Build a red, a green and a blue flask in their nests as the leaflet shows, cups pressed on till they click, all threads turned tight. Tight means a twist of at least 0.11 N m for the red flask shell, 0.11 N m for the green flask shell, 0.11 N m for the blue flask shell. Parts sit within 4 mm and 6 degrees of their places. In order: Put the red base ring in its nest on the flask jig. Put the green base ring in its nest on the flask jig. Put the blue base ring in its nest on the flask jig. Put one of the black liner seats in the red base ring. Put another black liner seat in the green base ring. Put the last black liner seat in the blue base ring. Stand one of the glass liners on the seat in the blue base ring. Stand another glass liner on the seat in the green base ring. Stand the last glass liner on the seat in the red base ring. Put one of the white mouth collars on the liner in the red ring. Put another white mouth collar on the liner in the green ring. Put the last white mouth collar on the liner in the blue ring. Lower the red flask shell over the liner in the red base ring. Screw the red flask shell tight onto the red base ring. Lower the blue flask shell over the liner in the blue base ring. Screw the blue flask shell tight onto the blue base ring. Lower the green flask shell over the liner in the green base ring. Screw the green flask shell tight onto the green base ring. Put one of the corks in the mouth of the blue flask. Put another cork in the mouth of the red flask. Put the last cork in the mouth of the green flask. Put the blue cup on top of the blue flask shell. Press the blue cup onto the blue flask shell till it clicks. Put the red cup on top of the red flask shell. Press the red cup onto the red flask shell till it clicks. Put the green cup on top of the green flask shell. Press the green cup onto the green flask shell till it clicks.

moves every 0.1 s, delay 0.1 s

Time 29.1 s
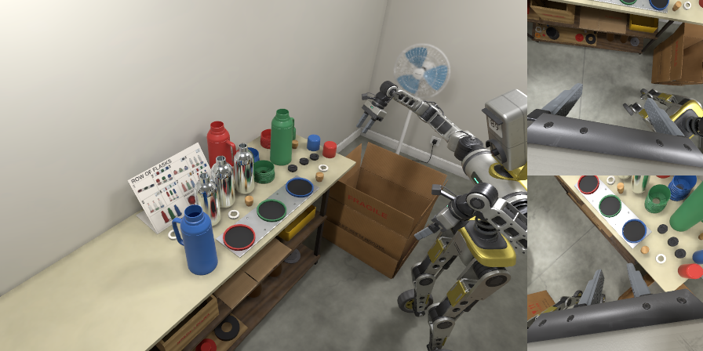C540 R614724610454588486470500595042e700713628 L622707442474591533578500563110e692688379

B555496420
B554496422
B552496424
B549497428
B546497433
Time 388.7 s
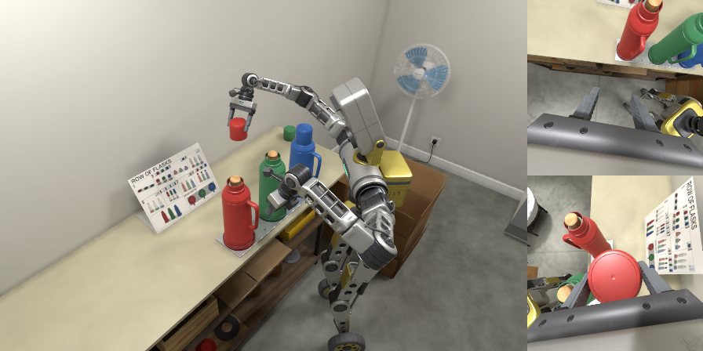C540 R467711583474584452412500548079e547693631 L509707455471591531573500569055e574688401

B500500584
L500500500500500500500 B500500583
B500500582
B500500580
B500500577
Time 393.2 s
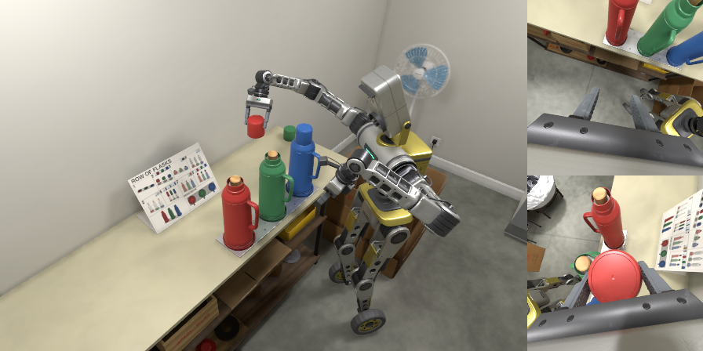C540 R489711593482584449406500534079e558694650 L551707473467591526561500579055e627688428

hold
hold
hold
R499500488500504500500
R497501474500508500500
R495502460500511500500
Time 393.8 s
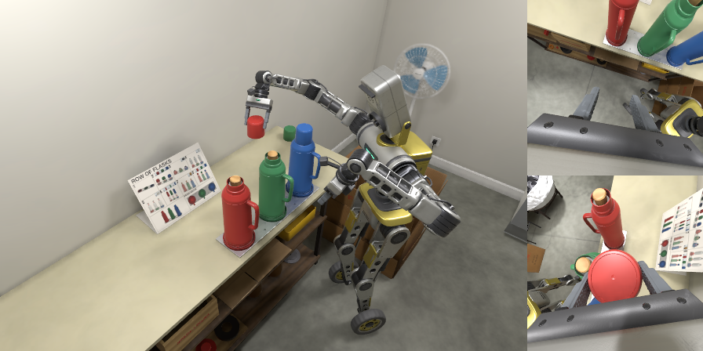C540 R489711590481584449407500536079e558693650 L551707473467591526561500579055e628688428

R492502452500514500500
R491502448500516500500
R490502448500517501500
R489502449500516501500
R488502449500516500500e489486457
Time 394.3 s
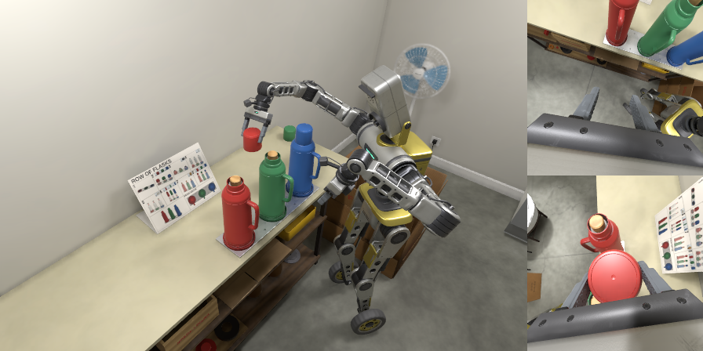C540 R484712565468584457419500559079e551689637 L551707473467591526561500579055e627688428

R487503449500516500500e491487452
R488504450500515501500e493490450
R491509456500514501500
R493514465500513501500
R496516480499508500500
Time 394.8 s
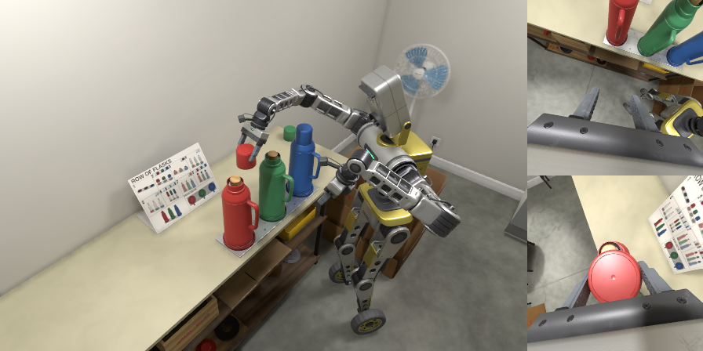C540 R478714539457584468439500579079e546683611 L551707472467591526561500579055e627688428

R498514493499503500500
R500510501500501500500
R500505501
R500502500
hold
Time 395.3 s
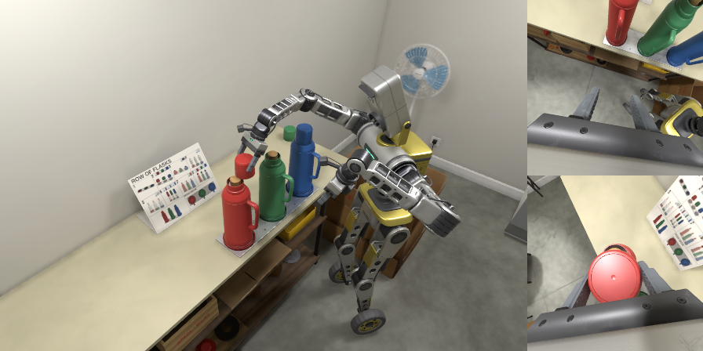C540 R477721534455584471446500584079e545685607 L551707473467591526561500579055e627688428

hold
hold
R494503495500498500500
R487506490500496500500
R483508487500496500500
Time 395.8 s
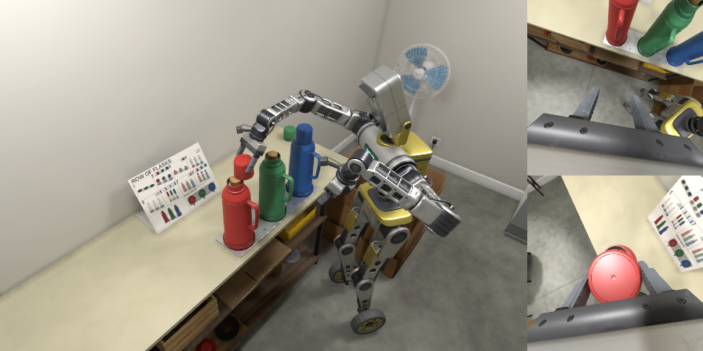C540 R475722532456584470444500583079e545686605 L551707473467591526561500579055e627688428

R482507487500496500500
R484508489500496500500
R487509491500497500500
R493509495500498500500
R499508498
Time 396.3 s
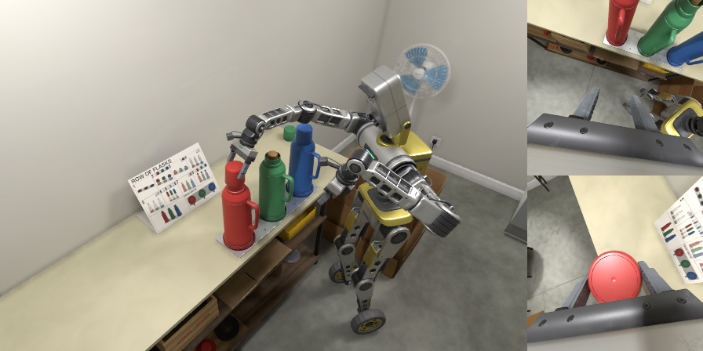C540 R467726527458584467438500579079e543692593 L551707472467591526561500579055e627688428

R500507500
hold
hold
hold
R501501501
R501498501
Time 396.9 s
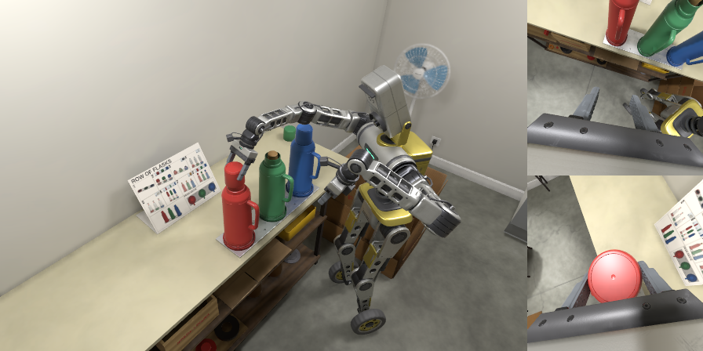C540 R467726526457584467438499578079e543693592 L551707473467591526561500579055e627688428

R500495500
R500493499
R500495499
hold
hold
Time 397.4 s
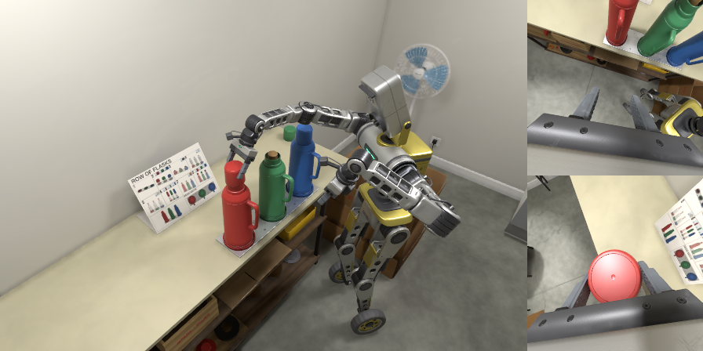C540 R467724526458584467438500578079e544692591 L551707473467591526561500579055e627688428

hold
R500502501
R499504502
R499507502
R500508501
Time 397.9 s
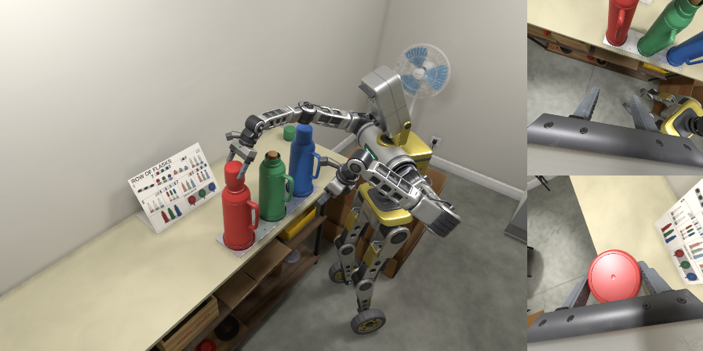C540 R467725527458584467438500578079e544692592 L551707473467591526561500579055e627688428

R500506500
hold
R500505500
hold
hold
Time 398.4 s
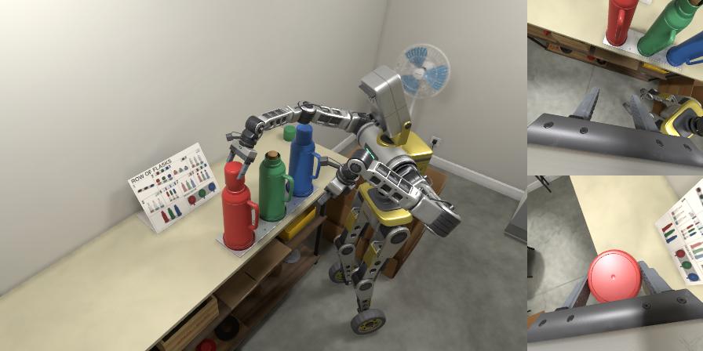C540 R467726527457584466438501578079e543693593 L551707473467591526561500579055e627688428

R500501500
R500498500
R500495500
R500493501
hold
hold
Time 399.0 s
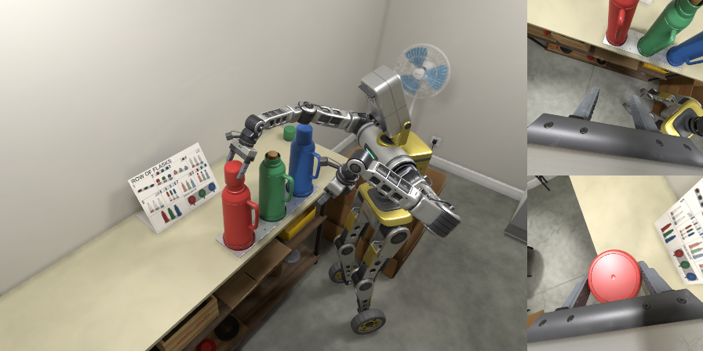C540 R467724527458584467438500578079e544692592 L551707473467591526561500579055e627688428

hold
R501502498
R501504497
R501507497
R500508499
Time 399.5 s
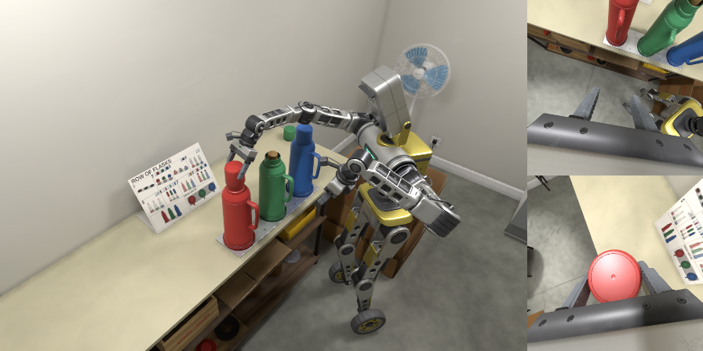C540 R467725526458584467438500578079e543692592 L551707473467591526561500579055e627688428

R500506500
hold
hold
R500502500
R500498500
R500495500
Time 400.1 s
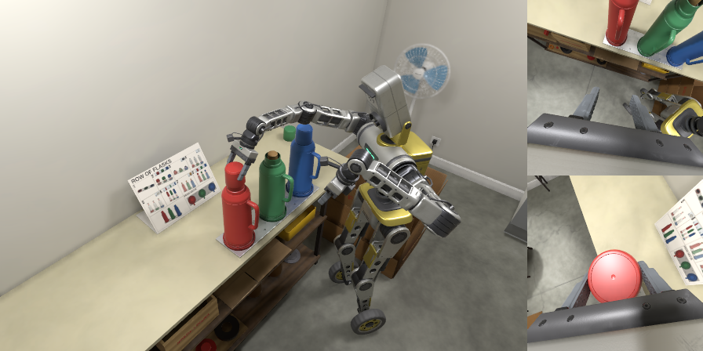C540 R467726526457584467438499578079e543693592 L551707473467591526561500579055e627688428

R501494500
R501495500
hold
hold
hold
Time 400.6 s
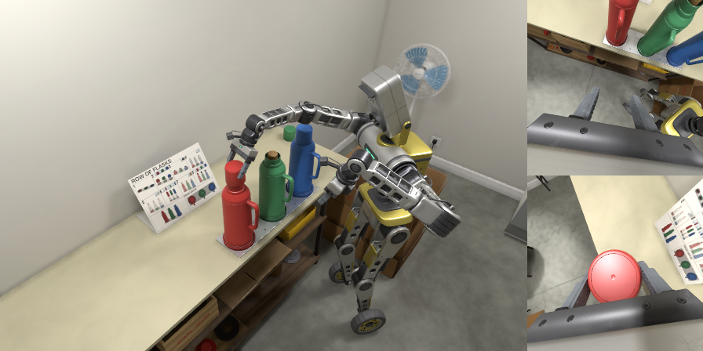C540 R467724526458584467438500578079e544692592 L551707473467591526561500579055e627688428

R499502501
R498505502
R498508502
R500509501
R500506501
hold
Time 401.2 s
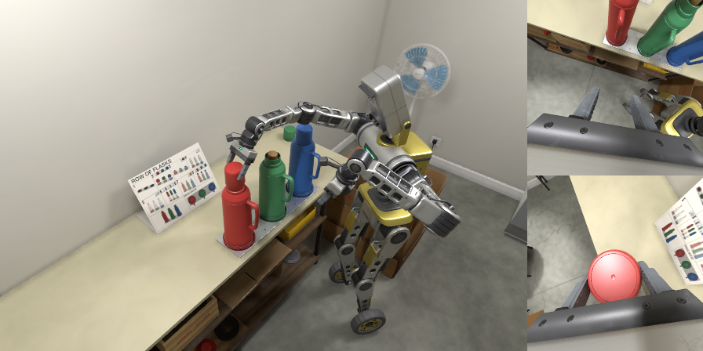C540 R467727527458584467438500578079e543693593 L551707473467591526561500579055e627688428

hold
hold
R500508499
R500515499
R500516499
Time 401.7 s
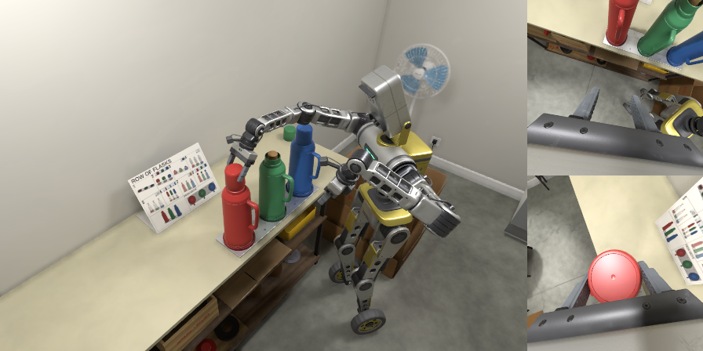C540 R467730527458584467438500578079e543694593 L551707473467591526561500579055e627688428

R500513500
R500512500
R500514500
R500515499501502499500
R499515499501504498500
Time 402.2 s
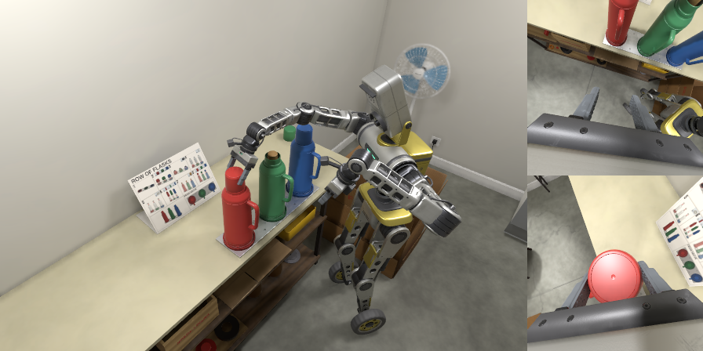C540 R467733527456583466438500579079e542695595 L552707473467591526561500579055e628688428

R500515499501505498500
R500514500502506498500
R500514500502506498500
R499514501502506498500
R498514500502506498500
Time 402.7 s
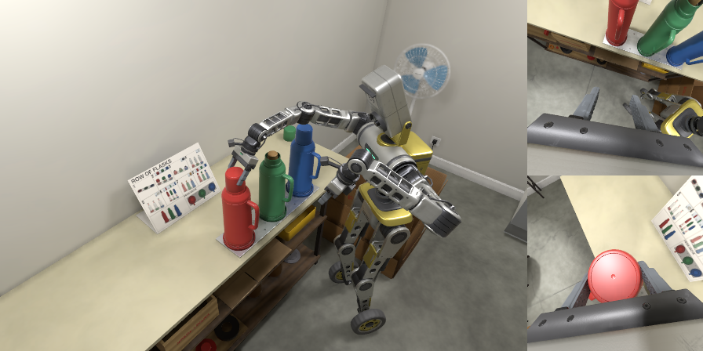C540 R467733527453583469445500583079e542695595 L552707473467591526561500579055e628688428

R498514500501506498500
R498514499501505498500
R499514499501505498500
R499514499501506498500
R500514500501506498500
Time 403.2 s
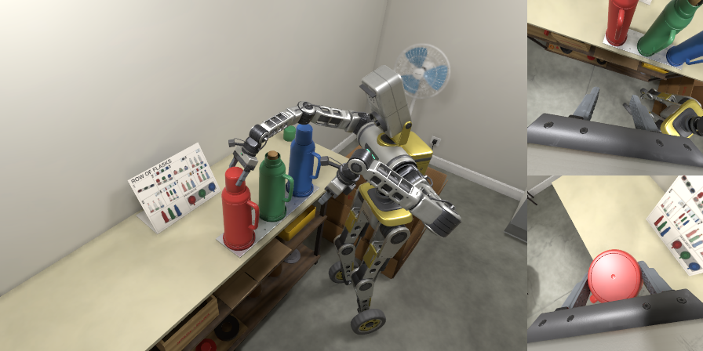C540 R467733527450583474452499588079e543694594 L552707473467591526561500579055e627688428

R500513501500506497500
R500513501499505496500
R500513501499506496500
R499512501499507496500
R499512501500505497500
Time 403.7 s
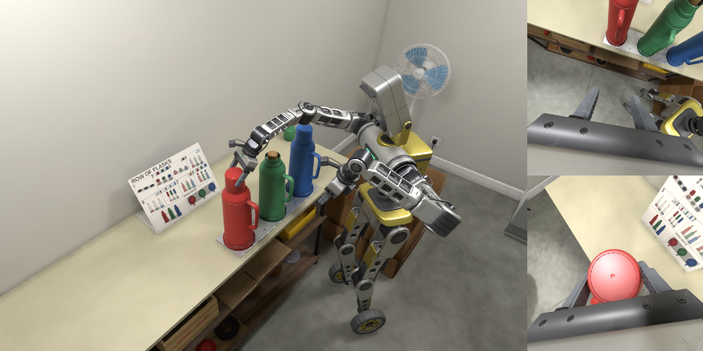C540 R467733527449583478458498591079e543693592 L552707473467591526561500579055e627688428

R500512501500502497500
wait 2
R500512500500502497500
R501512500500504497500
R501512501500506497500
R500512502500507497500
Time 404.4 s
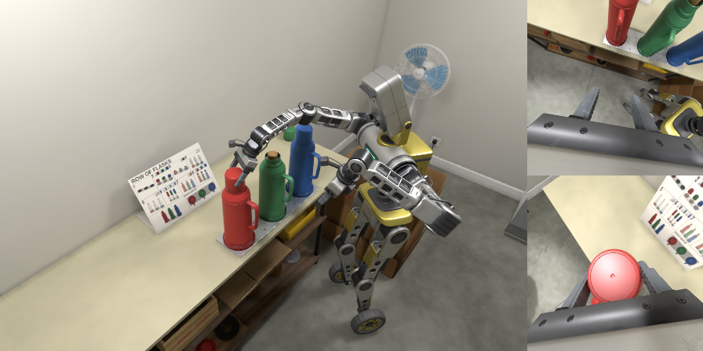C540 R467733527448583479460498591079e543693592 L552707473467591526561500579055e627688428

R500512502500507497500
R499512501500508497500
R499512501500509497500
R499512500500509497500
R499512500500509498500
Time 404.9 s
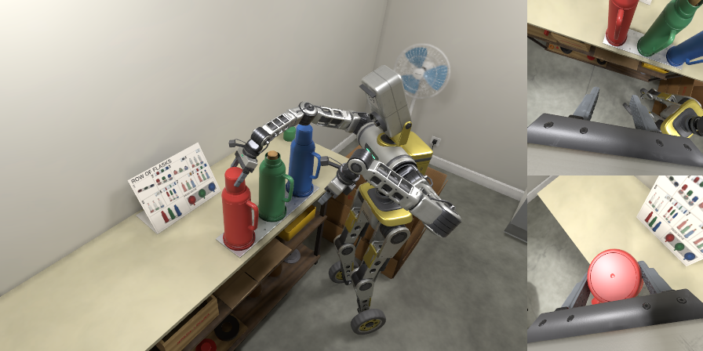C540 R467733527447583482466499594079e544693590 L552707473467591526561500579055e627688428

R500513500500507498500
R500513501500507497500
R500513501500507497500
R499513501501504497500
R499513500501502497500
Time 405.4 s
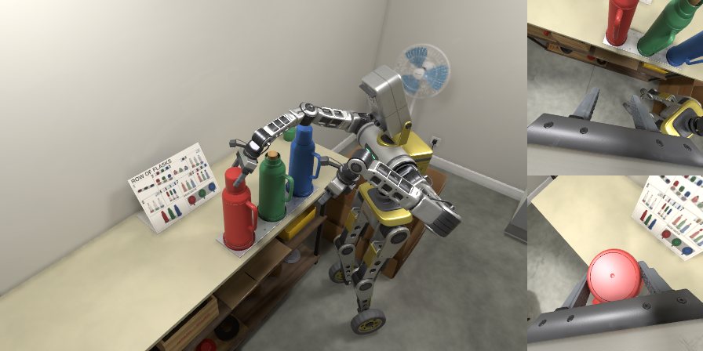C540 R467733527446583486474500596079e544692589 L552707473467591526561500579055e627688428

R499512500501501498500
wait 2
R499505500
R499499500
R499498500500498498500
R500498500500495499500
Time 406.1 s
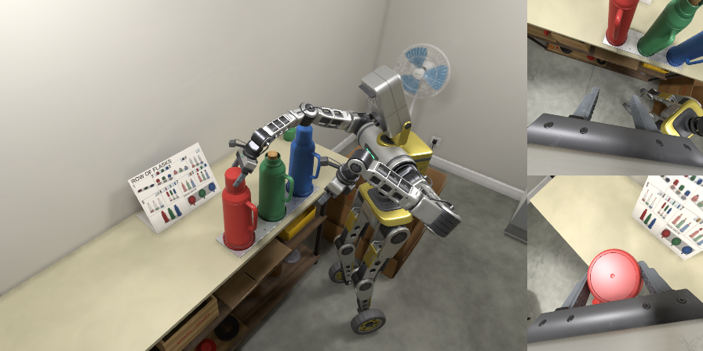C540 R467733527447584486474500597079e544693588 L551707473467591526561500579055e627688428

hold
hold
hold
R500500500500500500515
hold
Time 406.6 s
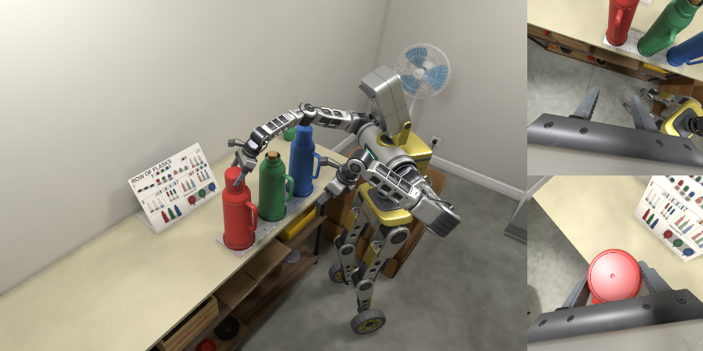C540 R467733527448584484470500595079e544693589 L551707473467591526561500579055e627688428

hold
hold
R500498500
R500486500
R501474500
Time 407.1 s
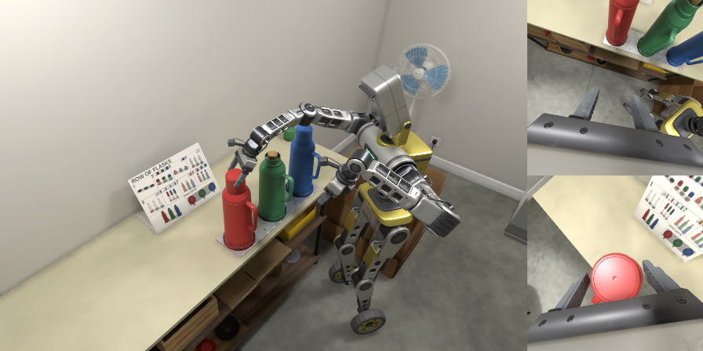C540 R467732527449584484470500595094e544692589 L551707473467591526561500579055e627688428

R501472500
R501478500
R500487499
R500496500500500501500
hold
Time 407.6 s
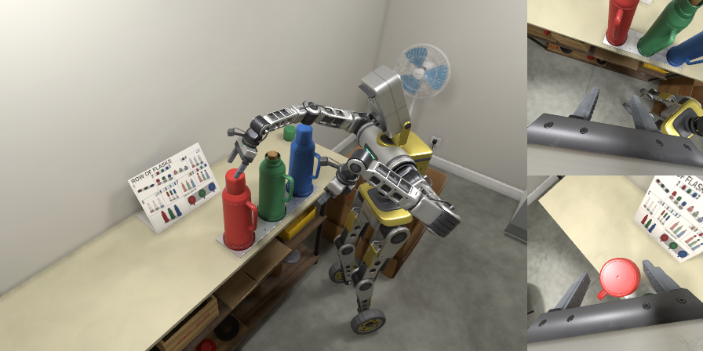C540 R467721527448584484470500595094e546689585 L551707473467591526561500579055e627688428

R499501501500500500460
R499500500500500500460
R500500499500500500464
hold
R500502500
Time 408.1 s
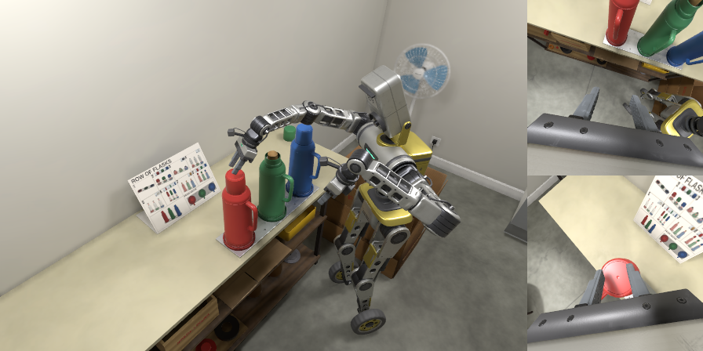C540 R467721527448584484470500595040e546689585 L551707473467591526561500579055e627688428

R500509500
R500517501
R500522501
R500522500
R500525500
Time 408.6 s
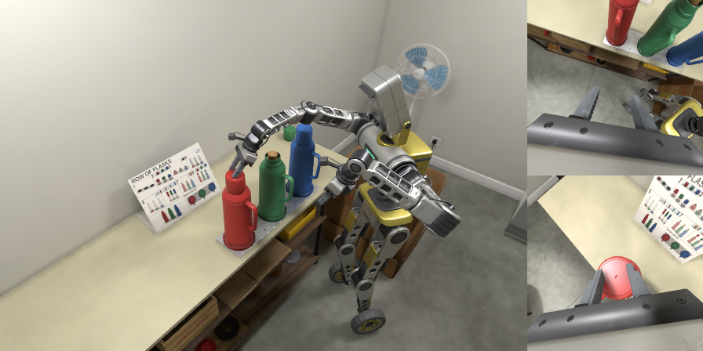C540 R467726527447583483470500595040e545690588 L551707473467591526561500579055e627688428

R499531499
R499532499502498496500
hold
R499532500502500495500
R499530500502503495500
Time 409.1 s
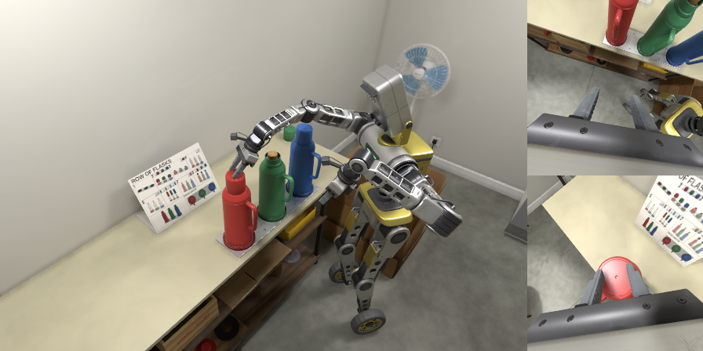C540 R467726527444581482469500595040e544690591 L552707473467591526561500579055e628688428

R499521500
R499510500
R499502499502499495500
R500495499501499496540
R500494500501499498540
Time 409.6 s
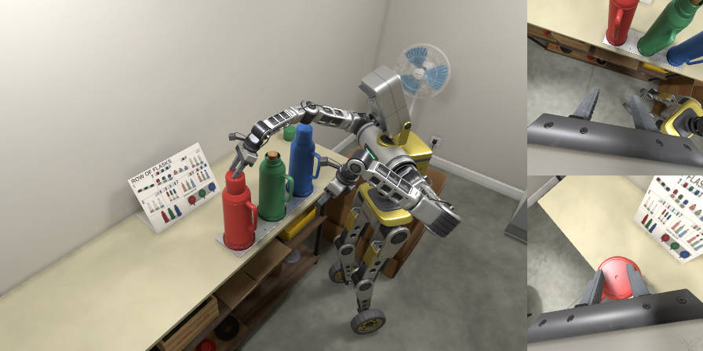C540 R467726527447583484470500595041e545690589 L551707473467591526561500579055e627688428

R500495500500500500539
hold
R500500500500500500500
R500500500
R500502500
R500511500
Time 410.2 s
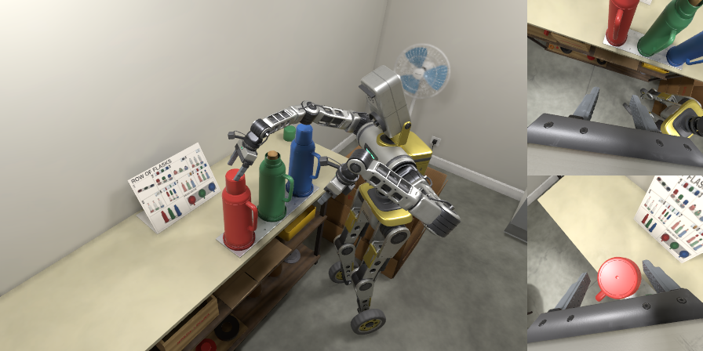C540 R467724527448584484469500595094e546690587 L551707473467591526561500579055e627688428

R499521500
R498522500e497505504
R499518500e498503503
R500510500
hold
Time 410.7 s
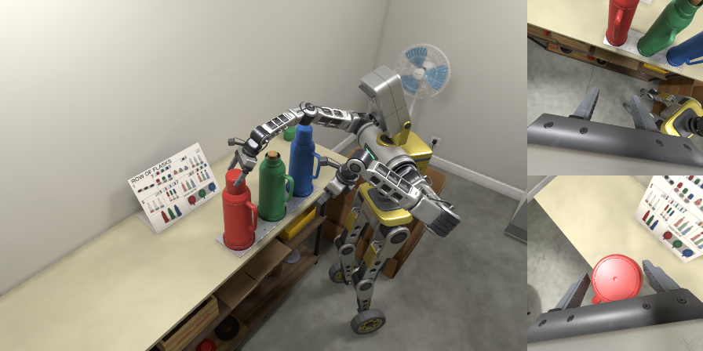C540 R466732527448584484470500595094e544692589 L551707473467591526561500579055e627688428

hold
R500500500500500500460
R500500500500500500460
R500500500500500500460
R500500500500500500490
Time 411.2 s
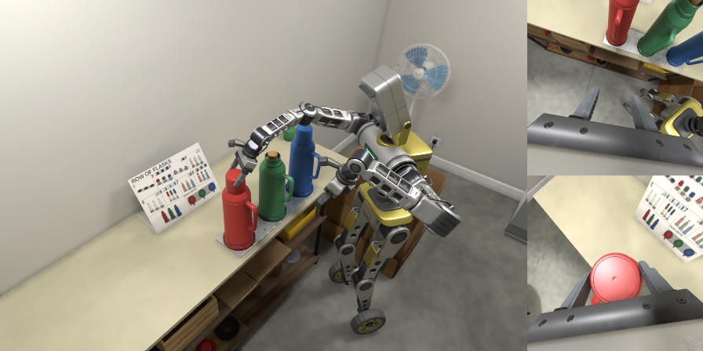C540 R466733527448584484469500595079e544692589 L551707473467591526561500579055e628688428

R500500500500500500490
R500497500500500500490
R500495500500501500490
R500494500
hold
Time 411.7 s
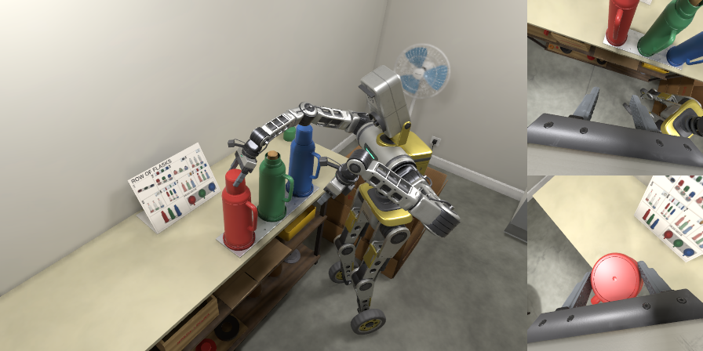C540 R466733527448584484470500595078e544692589 L551707473467591526561499579055e628688428

hold
hold
hold
hold
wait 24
R501497500500496500500
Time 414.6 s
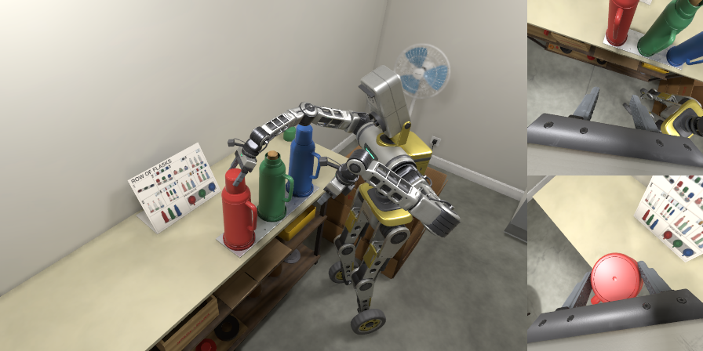C540 R466733527448584484470500595078e544692589 L551707473467591526561499579055e628688428

R501498499500492500500
R501502500
R502505500
R502505501500502500500
R501506500500504500500
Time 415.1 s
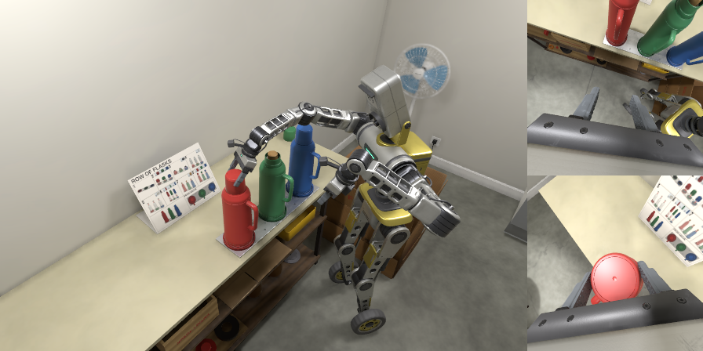C540 R466733527449584480463500593078e544692591 L551707473467591526561500579055e627688428

R500506500500506500500
R500506500500507499500
R500506500500506499500
hold
hold
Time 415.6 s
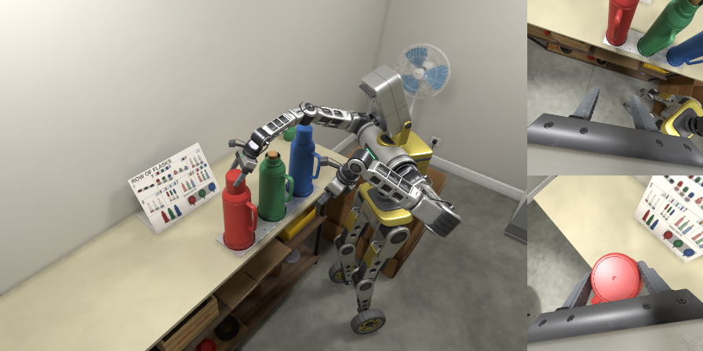C540 R467733527447583484471500596078e544692589 L551707473467591526561500579055e628688428

R500506500500502499526
hold
hold
hold
R500498500
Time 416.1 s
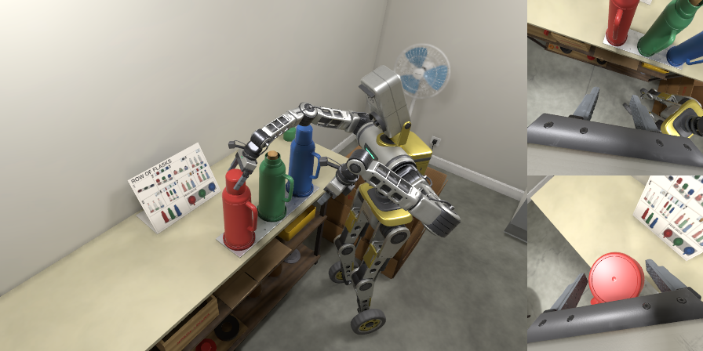C540 R466735527447584485472500596104e544693589 L551707473467591526561499579055e627688428

R500489500
R500477500
R500466503
R499464508501501499504
R496476525501503499500
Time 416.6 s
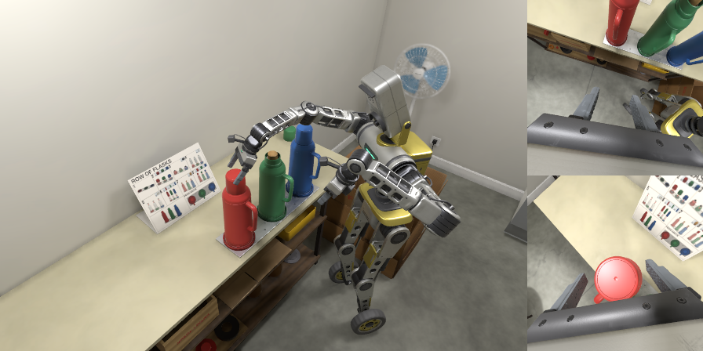C540 R466728527447584485472500596104e545690587 L551707473467591526561500579055e628688428

R493493543500504499500
R492505555500505499500
R494512555500505499500
R496514553500509499500
R497516553500513498500
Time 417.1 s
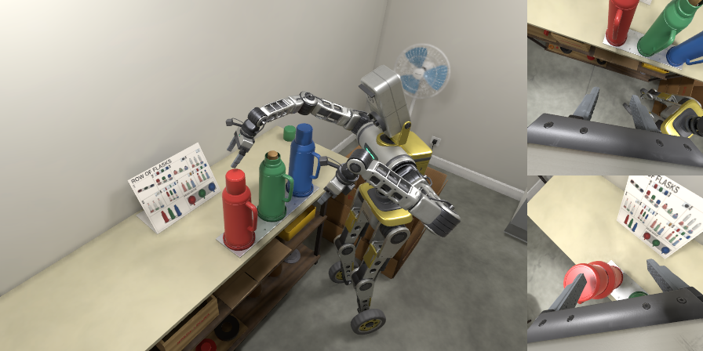C540 R464722550448585489480500598108e545686604 L551707473467591526561500579055e627688428

R498517554500515498500
R499517555501515499500e506499532
R501516554501514499500
R502515553500514498500
R502516554500514499500
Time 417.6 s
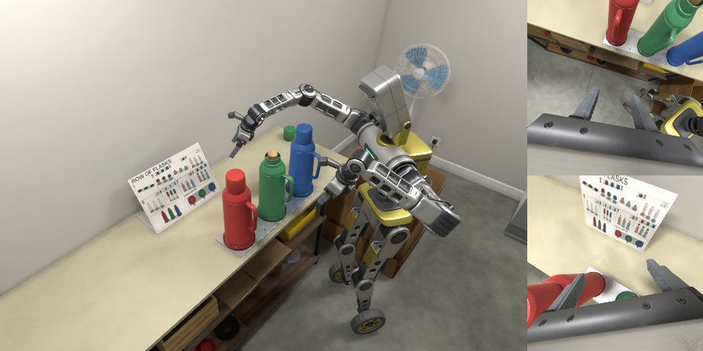C540 R463731579449586503505500600108e547686623 L551707473467591526561499579055e627688428

R502516554500514499500
R503516554500514499500
R504515554500514499500
R505515554500513499500
R505515553500512499500e512505523
